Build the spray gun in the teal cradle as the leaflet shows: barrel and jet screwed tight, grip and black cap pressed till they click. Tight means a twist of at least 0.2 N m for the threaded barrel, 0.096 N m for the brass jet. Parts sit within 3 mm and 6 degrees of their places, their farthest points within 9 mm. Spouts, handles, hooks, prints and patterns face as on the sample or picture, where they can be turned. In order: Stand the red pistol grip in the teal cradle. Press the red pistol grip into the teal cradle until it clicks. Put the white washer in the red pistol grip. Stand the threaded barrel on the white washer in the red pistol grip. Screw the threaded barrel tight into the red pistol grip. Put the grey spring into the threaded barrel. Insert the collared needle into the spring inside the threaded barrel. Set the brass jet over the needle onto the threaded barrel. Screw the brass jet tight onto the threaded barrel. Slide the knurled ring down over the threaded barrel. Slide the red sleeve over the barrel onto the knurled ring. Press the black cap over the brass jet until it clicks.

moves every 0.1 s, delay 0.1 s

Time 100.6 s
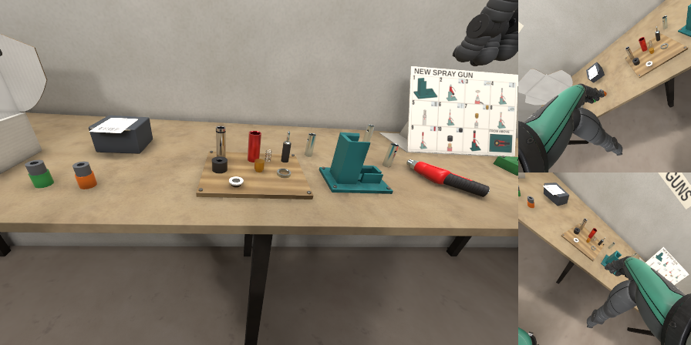C531 R543493285500600500487500599096t515488623i521606624m504606625r487607622l472604602e612500255 L448501290500600500513500401096t515512623i521394624m504394625r487393622l472396602e388499230 E491503

hold
E505510
E515533
E528560
E535575
E532568
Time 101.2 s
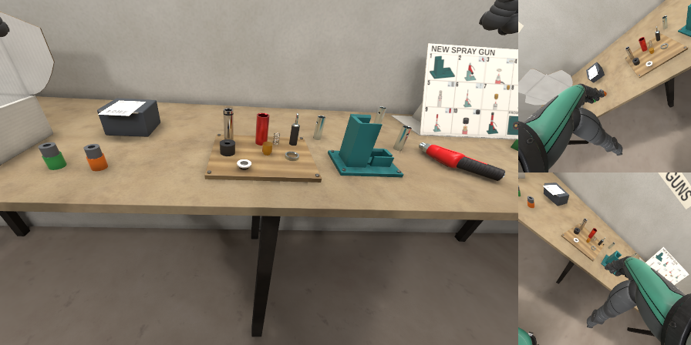C539 R547490284500600500493500600096t515488623i521606624m504606625r487607622l472604602e613497250 L451498294500600500507500400096t515512623i521394624m504394625r487393622l472396602e389496238 E495511

hold
hold
hold
hold
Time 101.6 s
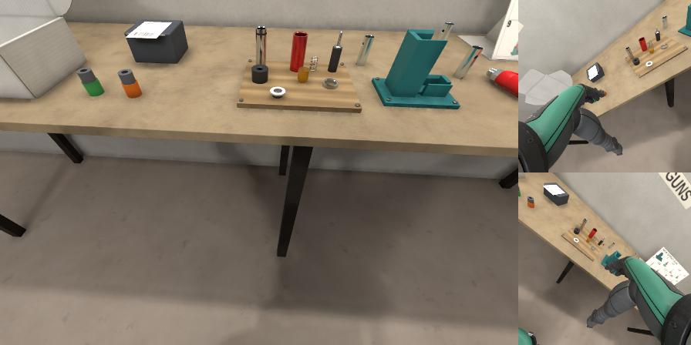C550 R551487283500600500501500600096t515488623i521606624m504606625r487607622l472604602e615493245 L457495300500600500500500400096t515512623i521394624m504394625r487393622l472396602e390493249 E500522

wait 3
R500498499 L500498499
R500492497501500500500e500493498 L500492498e502500506
R500483496e500485496 L500483496501500500500e503496510
R500475496e500477495 L500475496e504488508
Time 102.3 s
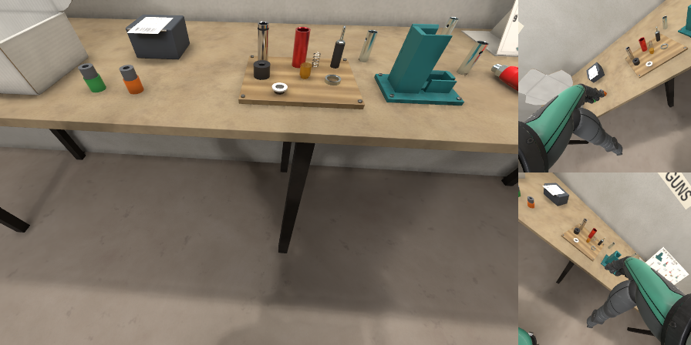C550 R552487283500600501501499600096t515488623i521606624m504606625r487607622l472604602e615492244 L457494301500600500500500400096t515512623i521394624m504394625r487393622l472396602e391494252 E500522

R500472496501500500500e498475497 L500472496501500500500e505482505
R500469498e497474498 L500469498e508481505
R500475500e497478499 L500476500e506482503
R500479501e498480498 L500480502e504483500
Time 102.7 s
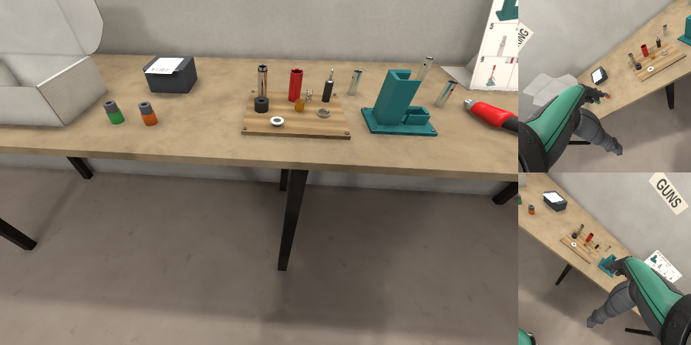C545 R552489289500600502501498600096t515488623i521606624m504606625r487607622l472604602e614497251 L457497307501600502499502400096t515512623i521394624m504394625r487393622l472396602e394502261 E500522

R500481501e499482498 L500481501e503484499
R500481500e499482498 L500481500e503484499
R500481500e499481498 L500481500e503483498
R500480501e499480497 L500480501e504482498
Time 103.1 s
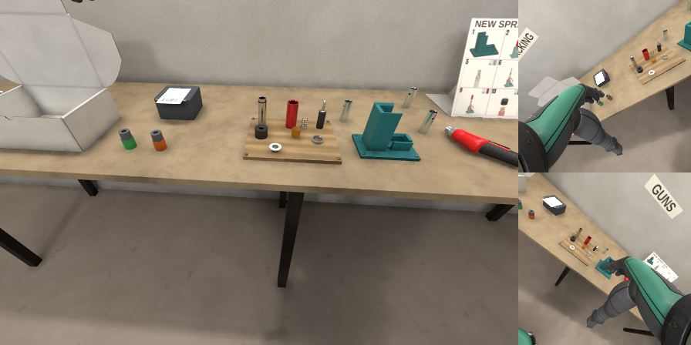C542 R552494295500600502501498600096t515488623i521606624m504606625r487607622l472604602e613502255 L457502313501600502499502400096t515512623i521394624m504394625r487393622l472396602e395508267 E500522

R500479501e498480498 L500480501e505483499
R500481502499500500500e498481498 L500482502499500501500e506486501
R500486503e500483496 L500487503e505489500
R500492504e501489496 L500494503499500500500e505497502
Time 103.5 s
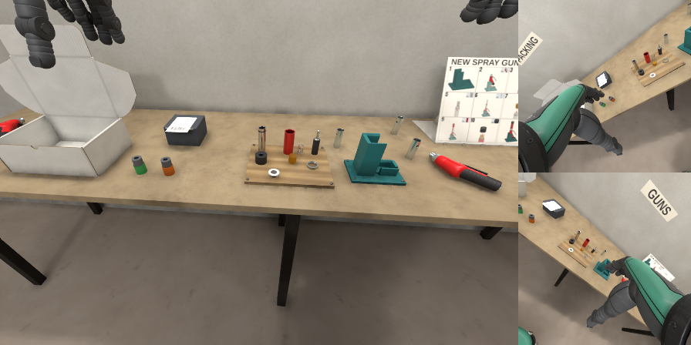C538 R552500303500600501501499600096t515488623i521606624m504606625r487607622l472604602e613508261 L457507321500600501499501400096t515512623i521394624m504394625r487393622l472396602e397515273 E500522

R500499502 L500500502e504504504
hold
hold
hold
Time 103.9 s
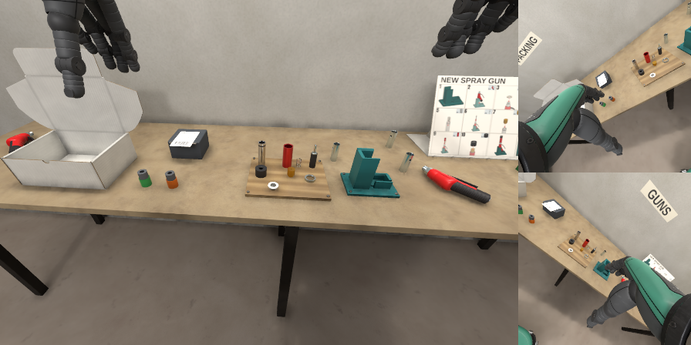C537 R552504305500600501501499600096t515488623i521606624m504606625r487607622l472604602e613511262 L457511323500600500499500400096t515512623i521394624m504394625r487393622l472396602e398520276 E500522

R500498498500500500500
B501499500
B504495499
B508488499
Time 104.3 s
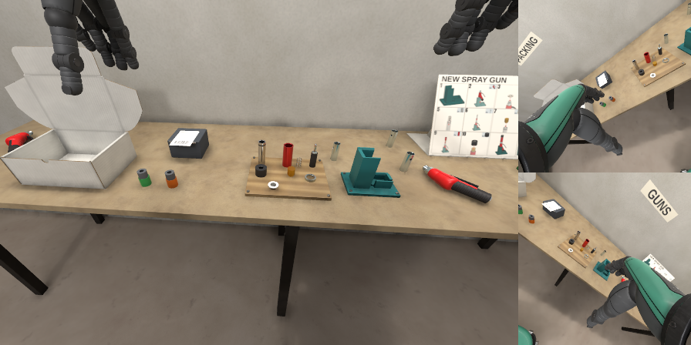C537 R552503305500600501501499600096t515488623i521606624m504606625r487607622l472604602e614511263 L458511323500600500499500400096t515512623i521394624m504394625r487393622l472396602e399520277 E500522

B514481498
B519475497
B524469496
B527464496
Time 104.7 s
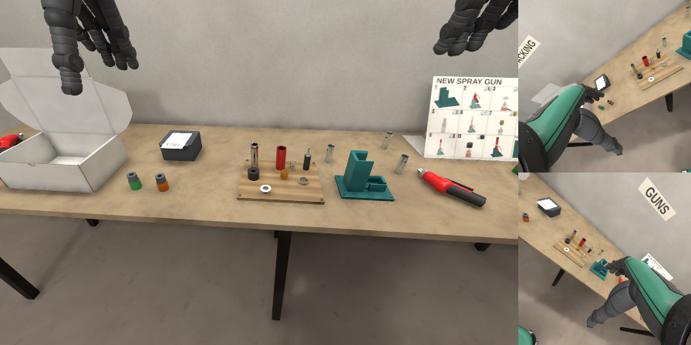C537 R552503305500600501501499600096t515488623i521606624m504606625r487607622l472604602e615511264 L458511323500600500499500400096t515512623i521394624m504394625r487393622l472396602e400520278 E500522

B531459495
B534455495
B536451494
B538449494
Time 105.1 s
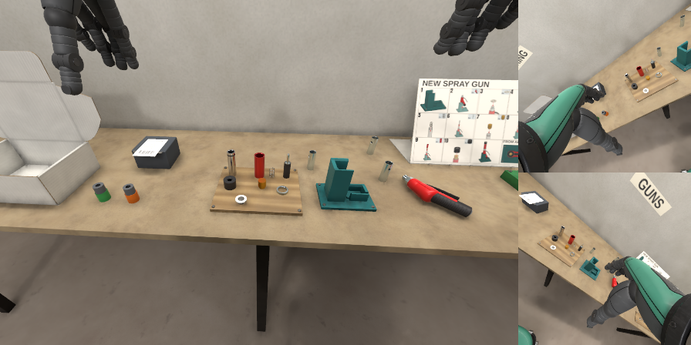C537 R552503305500600501501499600096t515488623i521606624m504606625r487607622l472604602e616511264 L458511323500600500499500400096t515512623i521394624m504394625r487393622l472396602e401520279 E500522

B540447494
R500499500 B541446494
B541445494
B540446493
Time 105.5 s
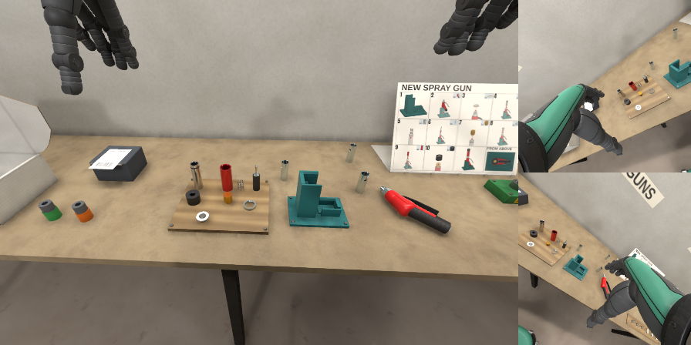C537 R552503305500600501501499600096t515488623i521606624m504606625r487607622l472604602e616511264 L458511323500600500499500400096t515512623i521394624m504394625r487393622l472396602e401520278 E500522

B539448494
B537450494
B535453495
B532457495
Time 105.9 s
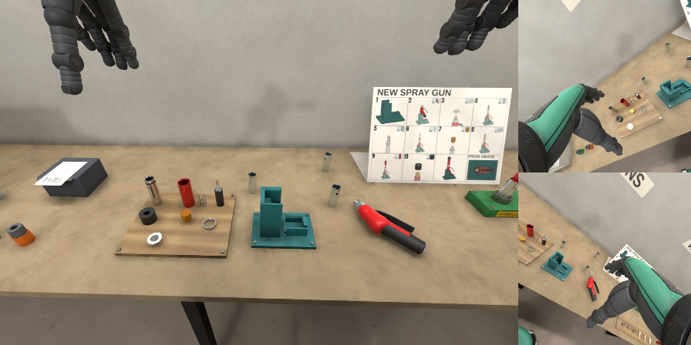C537 R552503305500600501501499600096t515488623i521606624m504606625r487607622l472604602e615511263 L458511323500600500499500400096t515512623i521394624m504394625r487393622l472396602e401520278 E500522

B529462495
B525467496
B521473497
B516479498
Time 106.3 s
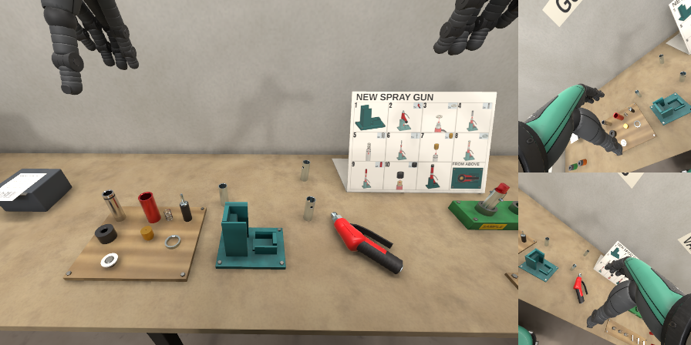C537 R552503305500600501501500600096t515488623i521606624m504606625r487607622l472604602e613511262 L458511323500600500499500400096t515512623i521394624m504394625r487393622l472396602e398520276 E500522

B511485498
B505492499
hold
hold
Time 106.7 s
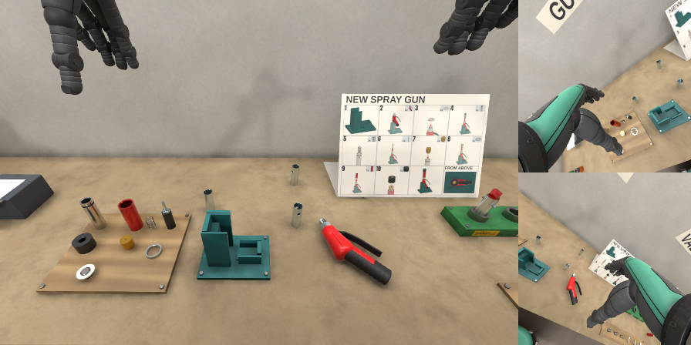C537 R552503305500600500501500600096t515488623i521606624m504606625r487607622l472604602e612511262 L458511323500600500499500400096t515512623i521394624m504394625r487393622l472396602e398520276 E500522

hold
hold
hold
hold
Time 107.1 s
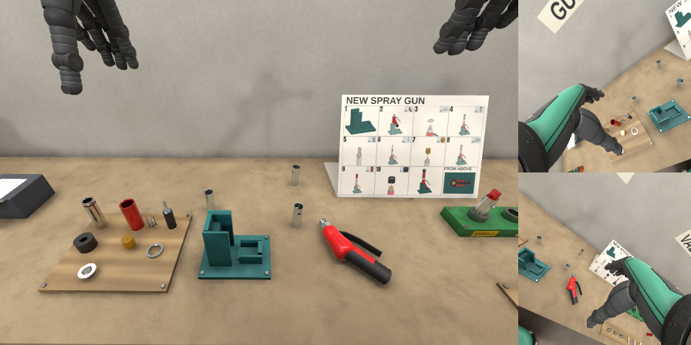C537 R552503305500600501501499600096t515488623i521606624m504606625r487607622l472604602e613511262 L458511323500600500499500400096t515512623i521394624m504394625r487393622l472396602e398520276 E500522

hold
hold
hold
Li501500500r500508501l500501501
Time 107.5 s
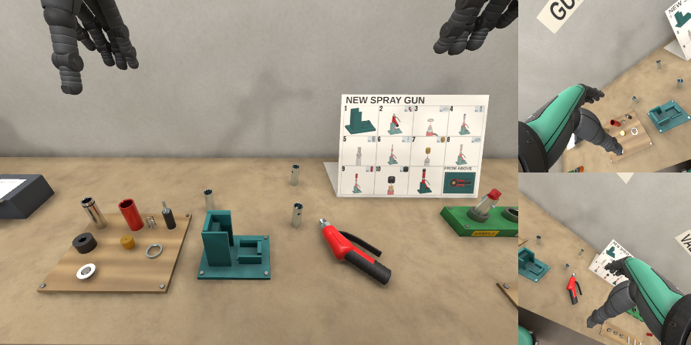C537 R552503305500600501501499600096t515488623i521606624m504606625r487607622l472604602e613511262 L458511323500600500499500400096t515512623i521394624m504394625r487393622l472396602e398520276 E500522

Li502500500m501500500r500538496l502520507
Lm502500500r502563471l505552499
Li502500500r502555450l507563472
Lr502529451l505543453
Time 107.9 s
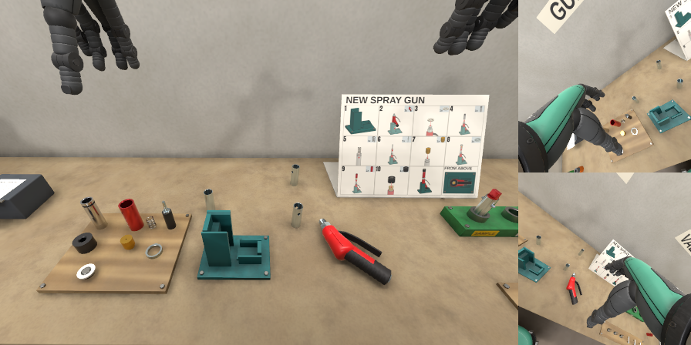C537 R552503305500600501501499600096t515488623i521606624m504606625r487607622l472604602e613511262 L458511323500600500499500400096t515512623i523394624m505394625r488445607l475432608e398520276 E500522

Lr501506472l502516460
Ll500500483
Lr501499497l501500497
Lr500500498l501500498
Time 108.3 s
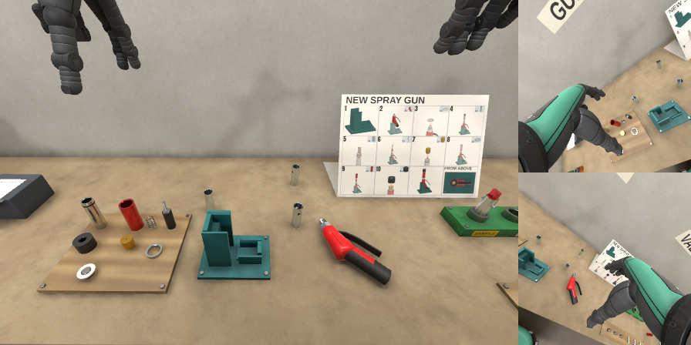C537 R552503305500600501501499600096t515488623i521606624m504606625r487607622l472604602e613511262 L458511323500600500499500400096t515512623i524395624m506394625r490460567l479462563e398520276 E500522

Ri501500500r500492501l500499501 Lr500500498
Ri502500500m501500500r500462496l502480507 Lr500500499
Rm502500500r502437471l505448499 Ll500500499
Ri502500500m502500500r502445450l507437472
Rr502472451l505457452 Ll500499499
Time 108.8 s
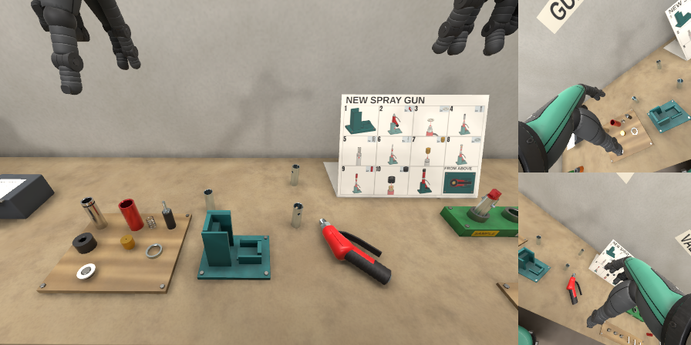C537 R552503305500600501501499600096t515488623i523605624m506606625r489545596l476554602e613511262 L458511323500600500499500400096t515512623i524395624m506394625r490460566l479462561e398520276 E500522

Rr501494471
Rl500500481
Rr500501497
R500504502500497500500t500505501i500492501m500494500r500501499l501500498 L499502500500496500500t500495501i500509501m500506500
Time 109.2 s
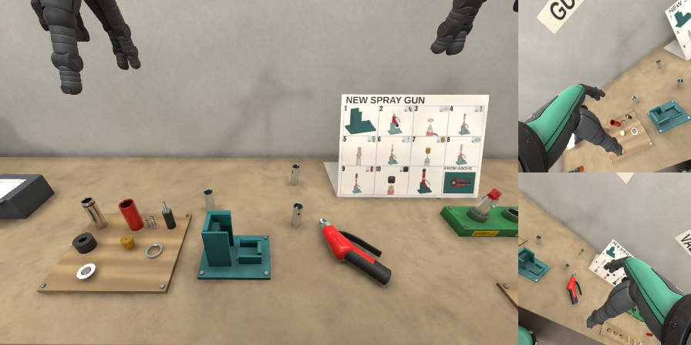C537 R552503305500600501501499600096t515488623i524605624m506606625r490540567l478539562e613511262 L458511323500600500499500400096t515512623i524395624m506394625r490460566l479461560e398520276 E500522

R499512506500491501500t500511501i500486501m500489500e510507490 L497506501500490500500t500489501i500514501m500511500e497495496
R499520509499485502500t500511501i500486501m500488500e514512485 L497509502500484500500t500489501i500514500m500512500e496490493
R500524511499482503500t500513500i500489500m500488500 L496509502500482500500t500487500i500511500m500512500e495485491
R500526513499480504500t500512500i500489500m500488500 L496510502500481500500t500488500i500512500m500512500e497485492
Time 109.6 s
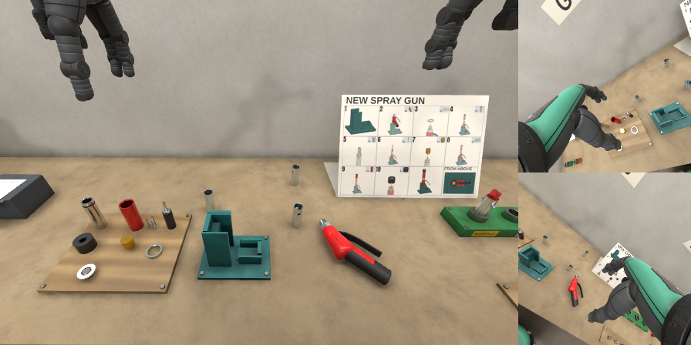C537 R551509308499600500486500599080t515498624i524591626m506595625r490540567l479539560e618515258 L457513324500600500515500401079t515501624i524409625m506405625r490460566l479461560e397517274 E500522

R499526513499480504500t500512500i500496500m500488500 L496509503500481500500t500487500i500512500m500512500e499484493
R499526513500480503500t500506500i500496500m500495500 L496510503500481500500t500488500i500505500m500512500e500483493
R499526513500480503500t500501500i500500499 L495510502500481500500t500495500i500504500m500505500e501482493
R499525513499480503500t500512499i499492499m500495499r500500498l500500498e504518497 L495510502500481500500t500497500m500505500e502482493
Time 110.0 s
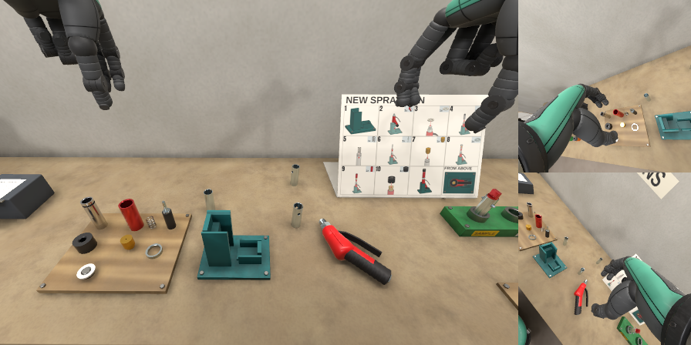C537 R551520314495600498458500591058t515510624i524584626m506584625r490540567l479539560e621523254 L455518325501600500541500409052t515487624i524420625m506420625r490460566l479461560e396510271 E500522

R499525513499481503500t500501500i500498500m500498500r500500499l500500499 L496510502500481500500t500498500i500503500l500500499e504481494
R498527513499481503500t500511499i500494500m500494499 L496511503500481500500t501481497i499510499m500510498r500500498l500500498e505481494
R499526513500480504500t500496500i500502500m500501500r500500501 L496510503500481500500t500499500i500501500m500501500r499500500l500500499e507482496
R499526513500480504500 L496510502500481501500t500502500i500498500r500500501e508483497
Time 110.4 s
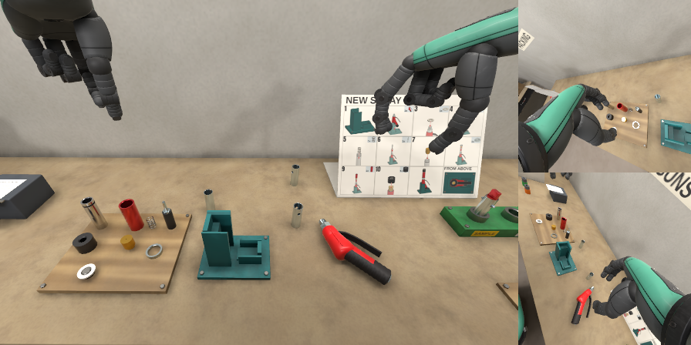C537 R550531319492599494435499576047t515517624i524579625m506580625r490540565l479539559e622529254 L453523326501600500565500424036t516477623i523427625m506426624r490460565l478461559e398502268 E500522

R499526513500480503500 L496510502500481501500r500500501l500500501e509484498
R499526514499480503500 L496510502500481500500e510484498
R498526514499480503500 L495510502500481500500e510486499
R499526514500481503500 L495510503500481500500e511487500
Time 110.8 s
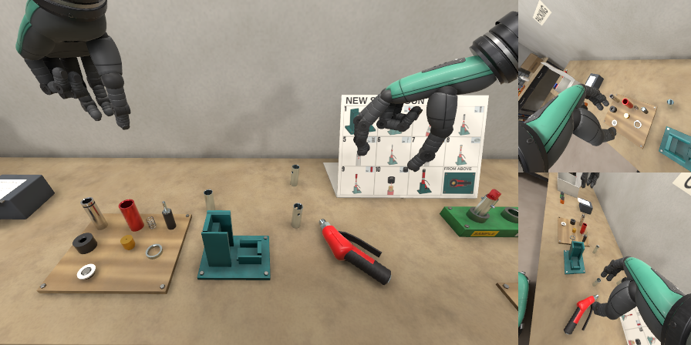C537 R550543325489599490416496554054t515513624i523581625m506582625r490540566l479539559e620534259 L451527327500600500583500445046t515484624i524423625m506423625r490460566l478461559e402496268 E500522

R499525513500481503500 L495511503500481500500e512488501
R499526513500480503500 L496513502500481500500e511491502
R498526513500480503500 L496516502500482500500e511494504
R498526514500480503500 L496522502500483500500e510495504
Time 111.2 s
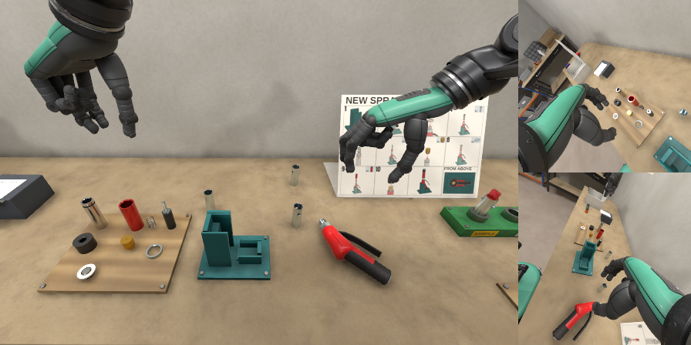C537 R549555331488598486403492525054t515512624i523581625m506582625r490540566l479539559e615539265 L449533329500600500596500473046t515484624i524423625m506423625r490460566l478461560e407492269 E500522

R498526514499480503500 L496530502500484500500e510497505
R498526514499480503500 L497531501500488500500e507501506
R498526513500480502500e477505521 L499527501500494500500
R498525513500480502500e475502521 L500518500500498500500
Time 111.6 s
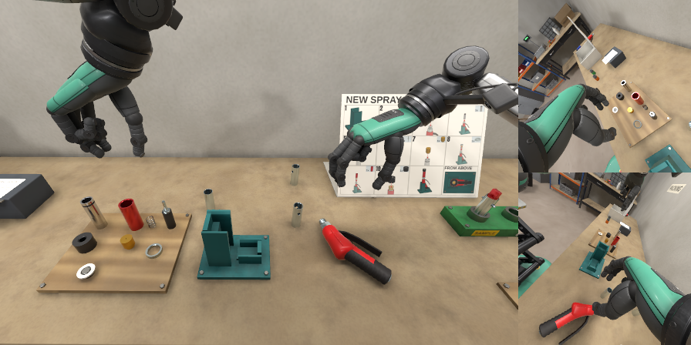C537 R549564336489598482401488500054t515512624i523581625m506582625r490540566l479539559e606543274 L448544329500600500599500489046t515484624i524423625m506423625r490460566l478461560e409492270 E500522

R498525513500481503500
R498529514500481503500
R499531515500480503500 L500499500
R498536513500481502500
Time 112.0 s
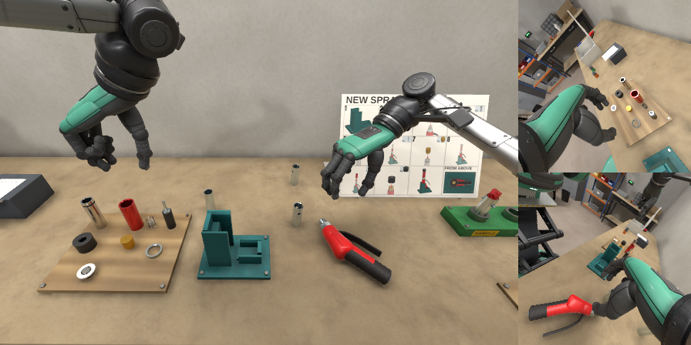C537 R548576341490597478405484472054t515512624i523581625m506582625r490540566l479539559e592545284 L448547329500600500600500490046t515484624i524423625m506423625r490460566l478461560e409493271 E500522

R498543511500484502500
R499542508500489501500
R499533504 L500499500
R500520501501498500500
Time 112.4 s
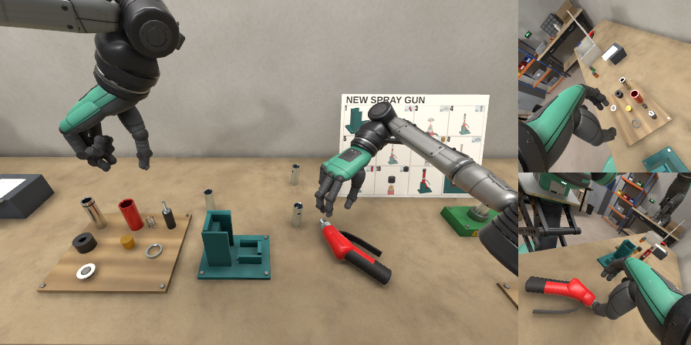C537 R548592345492597475413481454054t515512624i523581625m506582625r490540566l479539559e577547290 L448548329500600500600500490046t515484624i524423625m506423625r490460566l478461560e409493271 E500522

R501509500
R501502500
hold
hold
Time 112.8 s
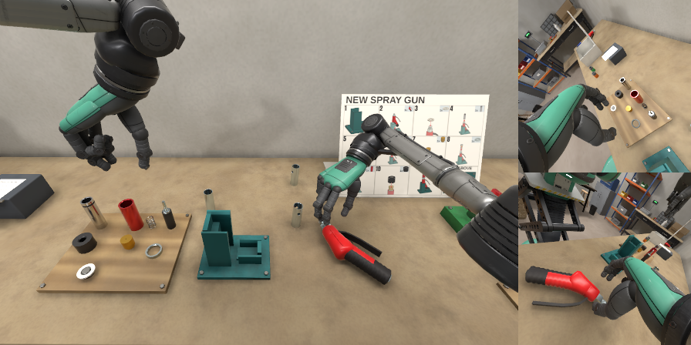C537 R548596345493597476414482453054t515512624i523581625m506582625r490540566l479539559e576548290 L448547329500600500600500490046t515484624i524423625m506423625r490460566l478461560e409493271 E500522

R499508500500501499500
R497516499499501499500
R497521497499501499500
R497521496
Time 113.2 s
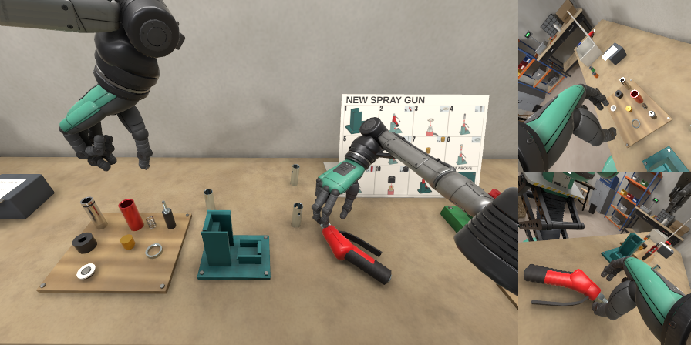C537 R547600345493597475413482454054t515512624i523581625m506582625r490540566l479539559e574550290 L448547329500600500599500490046t515484624i524423625m506423625r490460566l478461560e409493271 E500522

R499519495
R499513496
R500507498
hold
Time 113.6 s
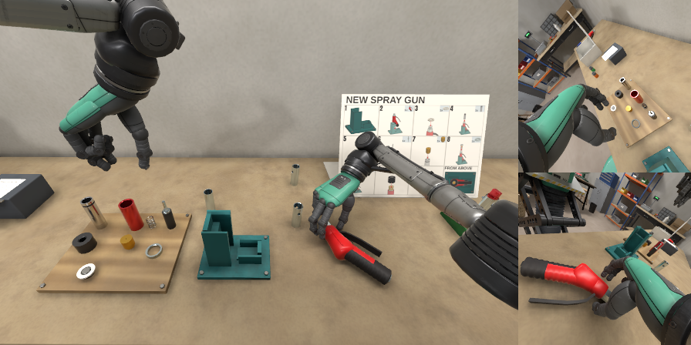C537 R547607343494597475413482454054t515512624i523581625m506582625r490540566l479539559e575553289 L448547329500600500599500490046t515484624i524423625m506423625r490460566l478461560e409493271 E500522

hold
Rt500504500i500497500m500498500
Rt500506500i500495500m500496500
hold
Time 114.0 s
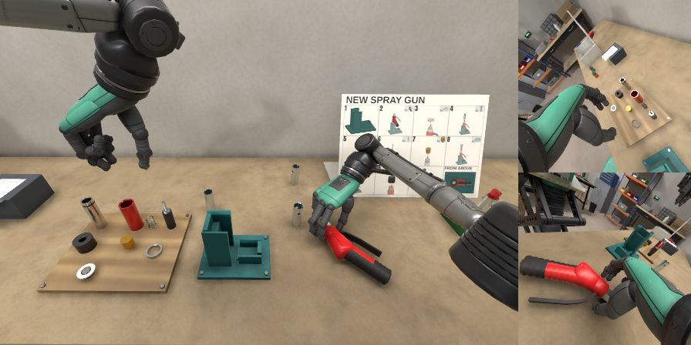C537 R547608343494597475413482454049t515515624i523579625m506580625r490540566l479539559e575553289 L448547329500600500600500490046t515484624i524423625m506423625r490460566l478461560e409493271 E500522

Rt500504500i500496500m500496500
Rt500503500i500496500m500496500
Rt500503500i500496500m500496500
Rt500503500i500496500m500496500
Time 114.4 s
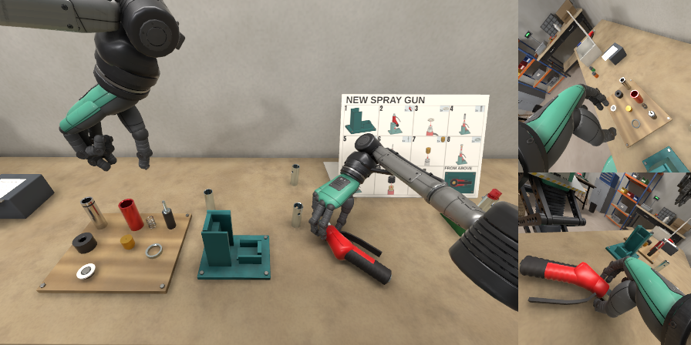C537 R547608343494597475413482454039t515520624i523573625m506574625r490540566l479539559e575553289 L448547329500600500600500490046t515484624i524423625m506423625r490460566l478461560e409493271 E500522

Rt500503500i500496500m500496500
Rt500503500m500496500
Rt500503500i500499500m500496500
Rt500499500i500502500m500496500
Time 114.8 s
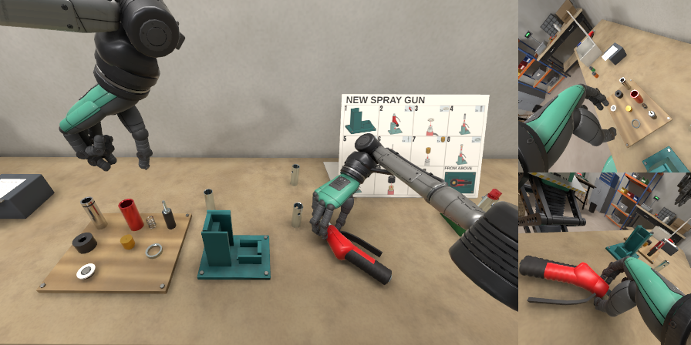C537 R547608343494597475413482454034t515522624i523571625m506570625r490540566l479539559e575553289 L448547329500600500600500490046t515484624i524423625m506423625r490460566l478461560e409493271 E500522

Rm500496500
Ri500501500m500496500
Rm500496500
Rt500499500i500501500m500496500
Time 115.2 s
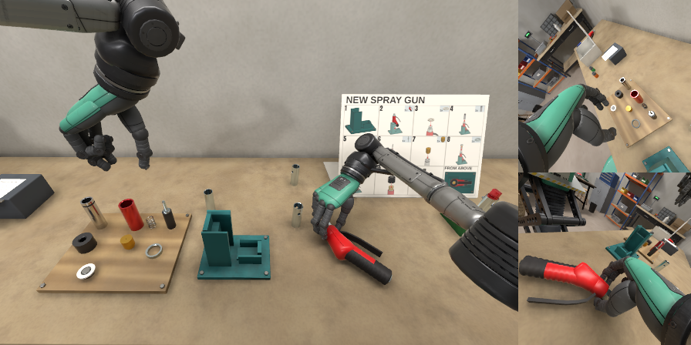C537 R547608343494597475413482454034t515520624i523573625m506566625r490540566l479539559e575553289 L448547329500600500600500490046t515484624i524423625m506423625r490460566l478461560e409493271 E500522

Rt500505500i500499500m500499500
Rt501515497i500494499m500496498r500500498l500501498
Rt502525494i499489498m500492496r500500497l501500497
Rt502524493i499489498m500488495
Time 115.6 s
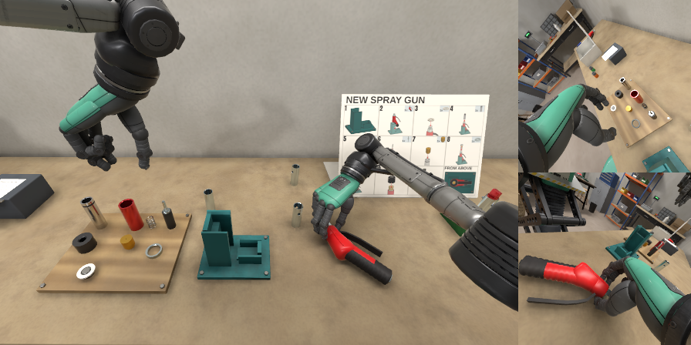C537 R547608343494597475413482454029t515524624i524571625m506566625r490540564l479539558e575553289 L448547329500600500600500490046t515484624i524423625m506423625r490460566l478461560e409493271 E500522

Rt502524493i499488497m500486494r500500497l501501497
Rr500500497l501501498
Rl500500498
Rm499486495r500500497l500500498
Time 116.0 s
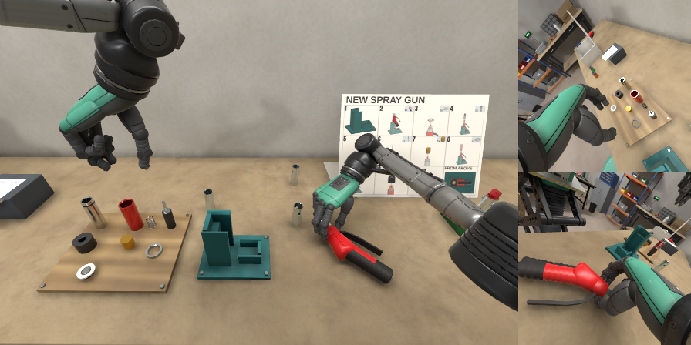C537 R546608343494597475413482454028t515524624i524570625m507565625r490540560l479540554e575553289 L448547329500600500600500490046t515484624i524423625m506423625r490460566l478461560e409493271 E500522

hold
hold
Rr500501497l500501498
R500499499
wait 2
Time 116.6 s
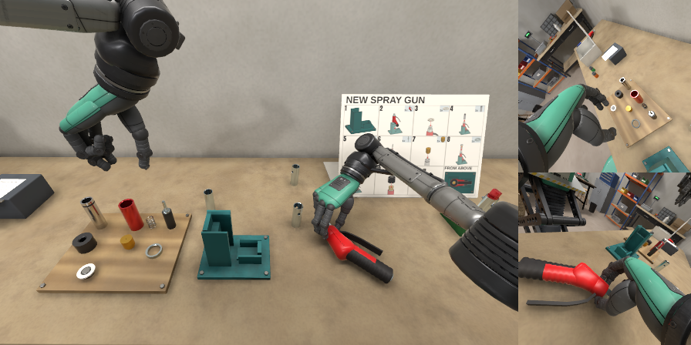C537 R547608343494597475413483454028t515524624i524569625m507565625r490541557l478541552e576553289 L448547329500600500600500490046t515484624i524423625m506423625r490460566l478461560e409493271 E500522

R501499500i499490498r500501499l500501499
hold
R500495500
R500487500m499486494r499502499
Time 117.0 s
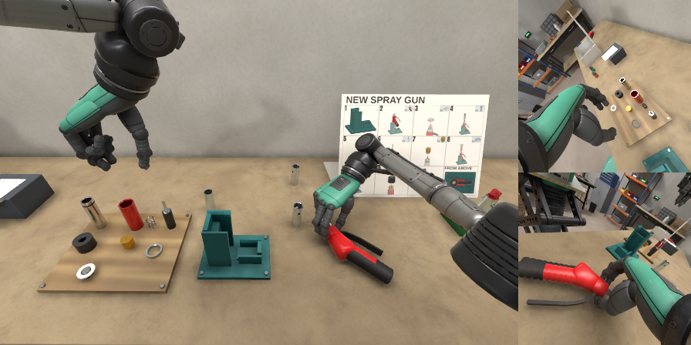C537 R547607343494597475413482454028t515524624i524570625m507565625r490542556l478542551e576553289 L448547329500600500600500490046t515484624i524423625m506423625r490460566l478461560e409493271 E500522

R500478499501500500500e513491498
R500471499502501500500e520490496
R500463498504501500500e525489494
R501455498506501500500e527488492
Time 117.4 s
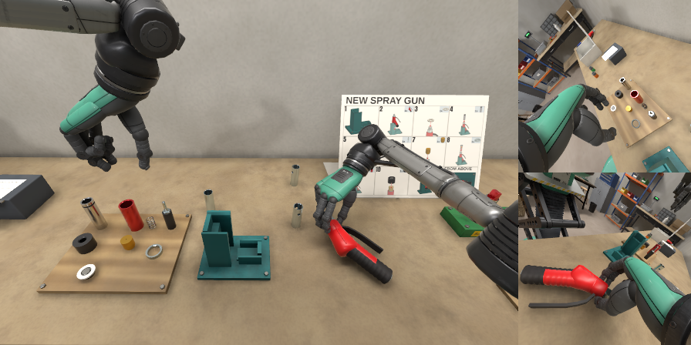C537 R547598343493597477413484454028t515524624i524569625m507565625r490543555l478542551e583550287 L448548329500600500600500490046t515484624i524423625m506423625r490460566l478461560e409493271 E500522

R498447497510502500500e530485489
R491446494514503501500e532486486
R483451491519504501500t503525493
R475460488523505501500
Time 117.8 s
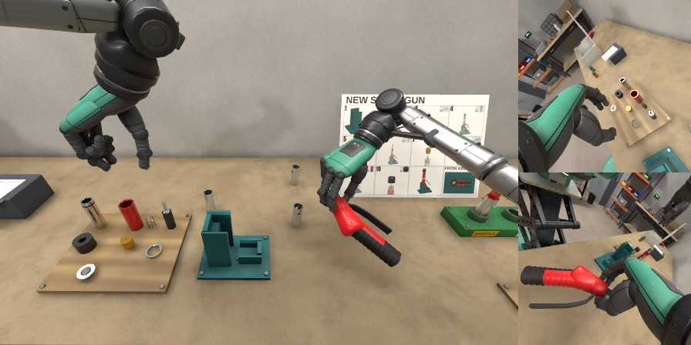C537 R544578342493600495411491455028t515524624i524569625m507565625r490543555l478542551e596544282 L448547329500600500600500490046t515484624i524423625m506423625r490460566l478461560e409493271 E500522

R468469486526506501500
R465478485527506501500
R463484484528505501500
R462486485528505502500
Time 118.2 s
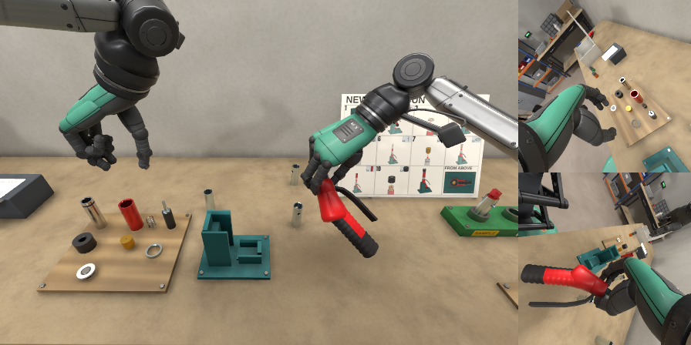C537 R531566339493594533408507462028t516524624i524569625m507565625r490543555l478542551e606543274 L448547329500600500600500490046t515484624i524423625m506423625r490460566l478461560e409493271 E500522

R462487485528505502500e510497490
R463488485527505502500e505496495
R463488485528505501500
R462489486528505501500
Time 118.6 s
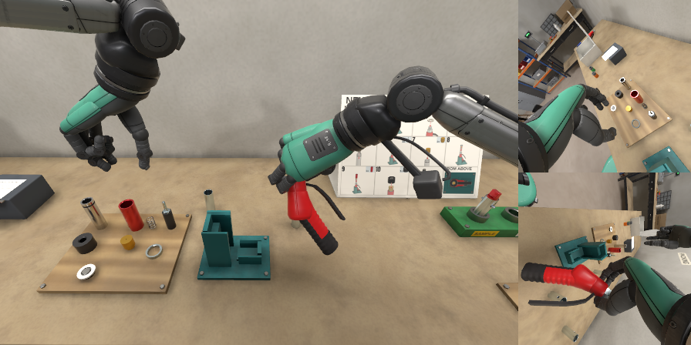C537 R516560335496574567405518474028t516524624i524569625m507565625r490543555l478542551e609543272 L448548329500600500600500490046t515484624i524423625m506423625r490460566l478461560e409493271 E500522

R462487487528505502500
R462488488528505502500
R461490489527505502500
R460493490525505501500
